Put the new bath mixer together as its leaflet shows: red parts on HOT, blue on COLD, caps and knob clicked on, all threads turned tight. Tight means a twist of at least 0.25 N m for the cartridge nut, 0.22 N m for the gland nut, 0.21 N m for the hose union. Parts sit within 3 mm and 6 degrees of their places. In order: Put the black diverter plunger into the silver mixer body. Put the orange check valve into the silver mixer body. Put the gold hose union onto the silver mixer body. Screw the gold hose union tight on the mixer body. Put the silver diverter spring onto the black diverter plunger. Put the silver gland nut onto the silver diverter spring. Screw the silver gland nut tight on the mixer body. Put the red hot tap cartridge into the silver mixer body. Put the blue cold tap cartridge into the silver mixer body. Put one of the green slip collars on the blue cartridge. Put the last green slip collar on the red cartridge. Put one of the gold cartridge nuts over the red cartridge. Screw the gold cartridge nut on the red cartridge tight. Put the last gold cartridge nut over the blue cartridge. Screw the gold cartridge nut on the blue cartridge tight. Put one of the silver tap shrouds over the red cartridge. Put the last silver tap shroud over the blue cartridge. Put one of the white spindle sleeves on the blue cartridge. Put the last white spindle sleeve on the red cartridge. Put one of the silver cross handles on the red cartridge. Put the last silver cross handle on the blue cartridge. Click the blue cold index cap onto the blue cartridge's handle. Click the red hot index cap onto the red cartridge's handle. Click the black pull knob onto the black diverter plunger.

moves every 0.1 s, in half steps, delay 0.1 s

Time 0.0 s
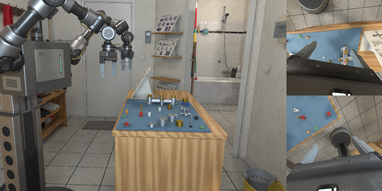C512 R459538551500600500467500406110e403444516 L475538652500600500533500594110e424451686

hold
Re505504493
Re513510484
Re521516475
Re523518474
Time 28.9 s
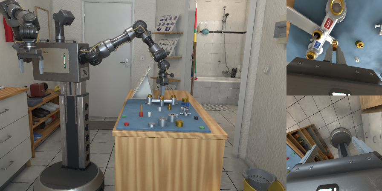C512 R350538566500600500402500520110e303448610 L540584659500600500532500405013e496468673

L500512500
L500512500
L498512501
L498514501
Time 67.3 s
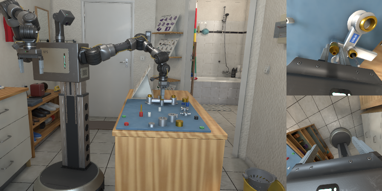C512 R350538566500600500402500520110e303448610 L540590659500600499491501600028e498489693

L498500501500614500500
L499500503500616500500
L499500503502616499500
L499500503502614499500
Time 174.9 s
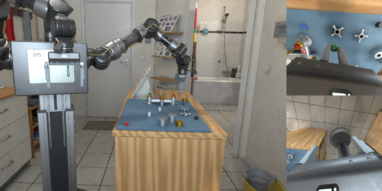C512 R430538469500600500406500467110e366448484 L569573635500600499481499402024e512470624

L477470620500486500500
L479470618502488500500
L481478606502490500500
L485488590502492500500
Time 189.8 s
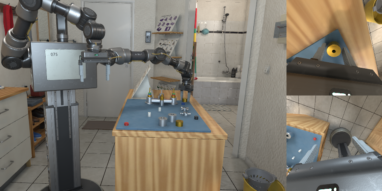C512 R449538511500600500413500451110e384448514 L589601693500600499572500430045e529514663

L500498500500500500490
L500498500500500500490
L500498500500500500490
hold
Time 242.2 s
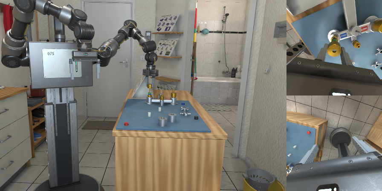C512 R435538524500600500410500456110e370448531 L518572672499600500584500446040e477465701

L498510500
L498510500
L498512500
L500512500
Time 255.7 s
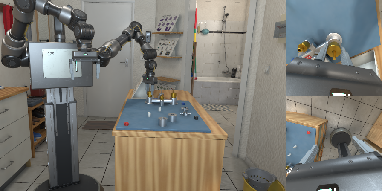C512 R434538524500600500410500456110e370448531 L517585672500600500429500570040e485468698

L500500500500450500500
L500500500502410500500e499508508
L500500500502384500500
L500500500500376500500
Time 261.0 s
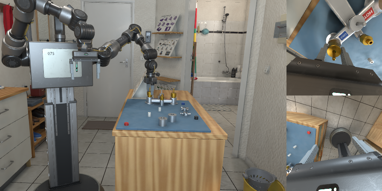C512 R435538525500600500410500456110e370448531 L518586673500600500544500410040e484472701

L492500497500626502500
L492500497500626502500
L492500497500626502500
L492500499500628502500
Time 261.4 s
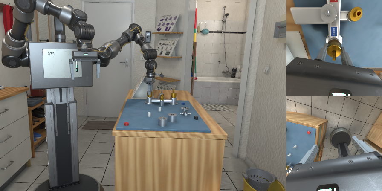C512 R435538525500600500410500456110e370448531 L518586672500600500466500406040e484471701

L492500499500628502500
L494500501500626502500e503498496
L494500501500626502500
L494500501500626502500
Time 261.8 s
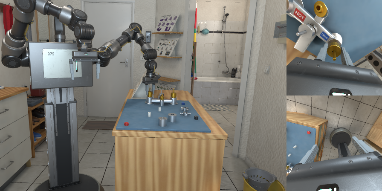C512 R435538524500600500410500456110e370448531 L518586672500600500412500452040e485470699

L496500501500626502500
L496500501500626502500
L498500502500618502500
L498500502500580502500e502500498
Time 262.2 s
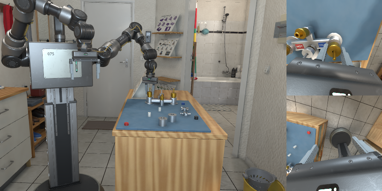C512 R434538524500600500410500456110e370448531 L517586672500600500409500541040e486469698

L498500502500538500500
hold
hold
hold
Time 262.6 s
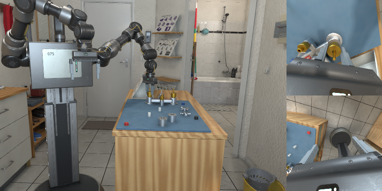C512 R435538524500600500410500456110e370448531 L517586672500600500429500570040e485469698

L500500500502498500510
L500500500502488500500
L500500500500450500500
L498500500500410500500
L500498500500382500500
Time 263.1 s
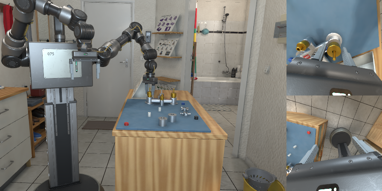C512 R434538524500600500410500456110e370448531 L517586672500600500422500562050e486469698

L500498500502376500500
L500500500500374500500e497508510
L498500500500374500500
L498500500500374500500
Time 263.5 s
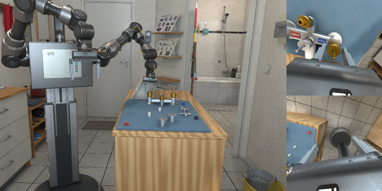C512 R434538524500600500410500456110e370448531 L517586672499600500401499489050e486470699

L500500500502376500500
L500500500502374500500
L500500500502374500500e497510510
L500500500500374500500
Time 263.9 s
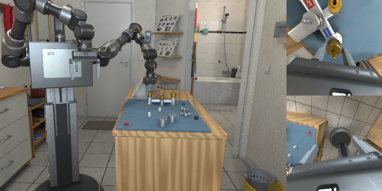C512 R434538524500600500410500456110e370448531 L517586672499600500440500420050e485471700

L500500500500376498500
L498498500502376500500
L498498500502376500500
L500500498500374500500
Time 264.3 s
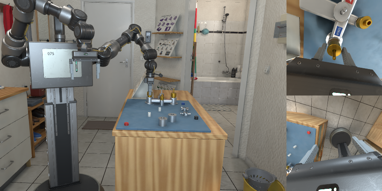C512 R434538525500600500410500456110e370448531 L517586672500600500507500400050e484472701

L500500500500374500500
L500500500500376500500e497510508
L500500502502374500500
L500500500502376500500
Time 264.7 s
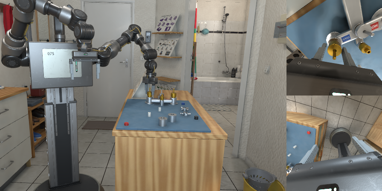C512 R434538524500600500410500456110e370448531 L517586672499600500584500445050e484473702

L498500500502374500500
L500498498500376500500
L500500498500376500500e497510508
L500500500500374500500
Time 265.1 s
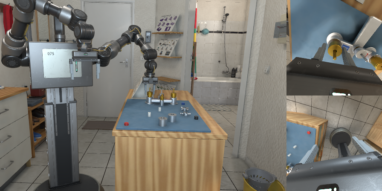C512 R435538524500600500410500456110e370448531 L517586672499600500597500523050e484474703

L498500500500374500500
L498498502502374500500
L500498500502376500500
L500500500500374500500
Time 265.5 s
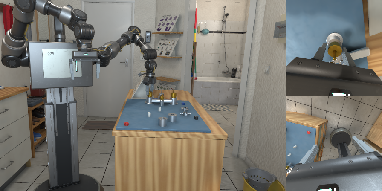C512 R435538525500600500410500456110e370448531 L517586672500600500550500587050e483475704

L500500500500382500500e497512508
L500500500500420500500
L500500500500464500500
L498500500500492500500
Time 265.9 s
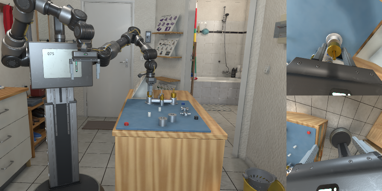C512 R434538524500600500410500456110e370448531 L517586672499600500479500598050e483477705

hold
hold
L500500500500504500460
L500500500500512500460
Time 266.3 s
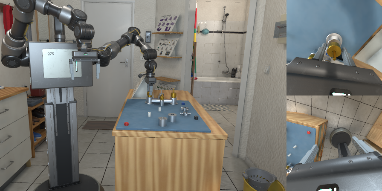C512 R434538524500600500410500456110e370448531 L517586672499600500476500597050e483477705

L500500500500548500460
L500500500500590500460
L500500498500618500490
L500500498498624500490
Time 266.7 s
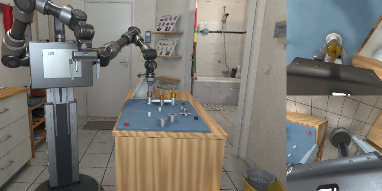C512 R434538525500600500410500456110e370448531 L517586673499600500504500600040e483476705

L500500498498626500490
L501500496498626500500e500498498
L499500496498626500500
L499500496498626502500
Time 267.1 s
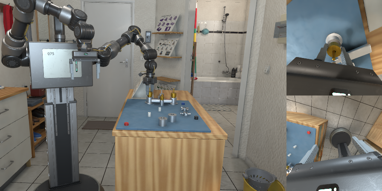C512 R435538525500600500410500456110e370448531 L517586673500600500575500567040e484475704

L499500496498626502500
L497500494498626502500
L497500494498626502500e502498498
L495500493498626502500
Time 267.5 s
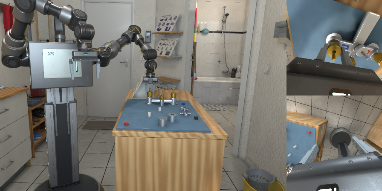C512 R435538525500600500410500456110e370448531 L518586673500600500600500491040e484474703

L495500495500626502500
L495500495500626502500
L493500495500626502500
L493500495500624502500e503498496
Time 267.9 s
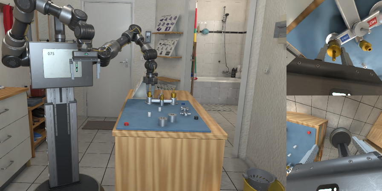C512 R435538525500600500410500456110e370448531 L518586673500600500569500428040e484473702

L493500495500626502500e502498498
L492500497500626502500e503498496
L492500497500626502500e505494495
L492500499500626502500e503494494
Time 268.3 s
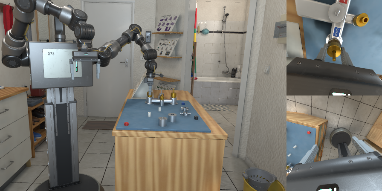C512 R435538525500600500410500456110e370448531 L518586672501600500485500401040e485472701

L492500499500626502500e503492494
L492500499500626502500e503494492
L494500499500626502500e505496495
L494500501500626502500
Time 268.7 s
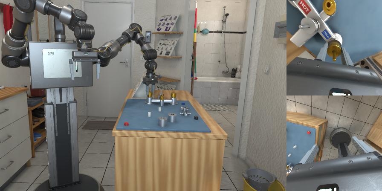C512 R435538524500600500410500456110e370448531 L518586672500600500424500435040e485471700

L496500501502624502500
L496500501502624502500
L496500501500626500500
L498500502500620502500e501496496
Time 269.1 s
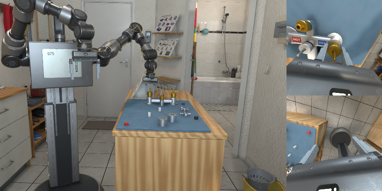C512 R434538524500600500410500456110e370448531 L518586672500600500401500511040e486470699

L498500502500580502500
L498498502500536502500
hold
hold
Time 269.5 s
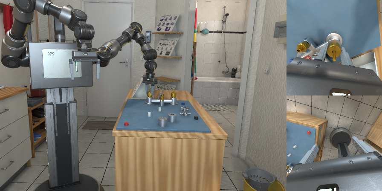C512 R434538524500600500410500456110e370448531 L517586672500600500428500570040e486469698

hold
L498498500500498500510
L500498500500488500500
L500498500502452500500
L500498500502410500500
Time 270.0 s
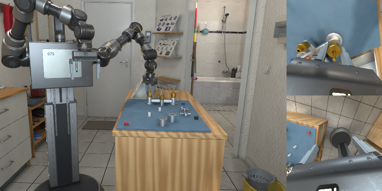C512 R435538524500600500410500456110e370448531 L517586672500600500427500568046e486469698

L498500500500384500500
L498502500500376500500
L500500500500374500500e497510510
L500500500500374500500
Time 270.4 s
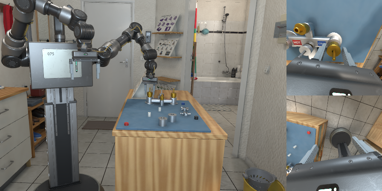C512 R435538524500600500410500456110e370448531 L517586672499600500400499509050e486470699

L500500500500374500500
L498500500502374500500
L500498498502376500500
L500498498502376500500
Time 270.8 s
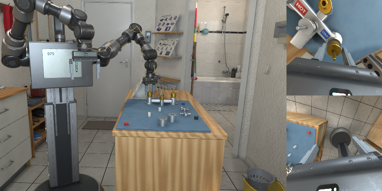C512 R434538525500600500410500456110e370448531 L517586672499600500426499433050e485471700

L500500500500374500500e495510509
L498500502500374500500
L498500502500376500500
L498500500502376500500
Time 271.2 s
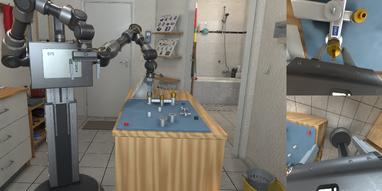C512 R434538524500600500410500456110e370448531 L517586672499600500497500400050e485472701

L500500498502376500500
L500500498502374500500e499508506
L500500500502374500500
L500500500500374500500
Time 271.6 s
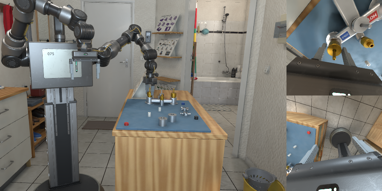C512 R434538524500600500410500456110e370448531 L517586672499600500563500422050e484473702

L500498502500374500500
L500498500500374500500
L498500500502376500500e499508506
L498500500502376500500
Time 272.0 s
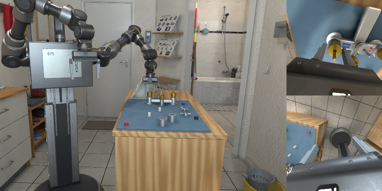C512 R434538525500600500410500456110e370448531 L517586672500600500600500503050e484474703

L500500500502374500500
L500500500500374500500
L500500500500376500500
L500500500500376500500e497510508
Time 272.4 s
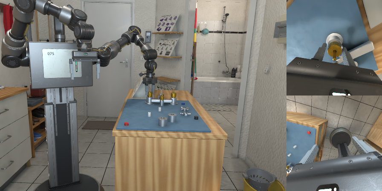C512 R435538524500600500410500456110e370448531 L517586672499600500566500575050e484475704

L500498500500376500500
L500500498500382500500
L498500500500420500500
L498500500500462500500
